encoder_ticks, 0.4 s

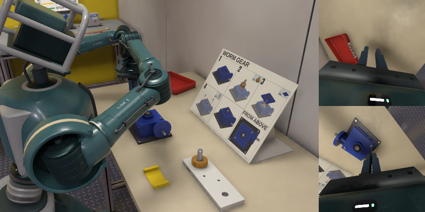R joints 104 -23 -81 63 -81 99 -146, 347 205 151, 1 0 -100, -81 58 -1, 4. L joints 90 81 -73 110 -93 92 -72, 435 411 131, 29 1 -96, -94 17 -28, 22. Torso joints 314. Base. Camera 29 -831 666, 33 82 -47, 92 -38 -2
3230,1785,1131,2770,1131,3178,385,4,3068,2975,1223,3298,995,3090,1228,22,314,0,0,2048

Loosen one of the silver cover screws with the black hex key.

3255,1788,1119,2768,1162,3168,397,0,3069,2975,1224,3298,996,3092,1229,22,313,0,0,2048
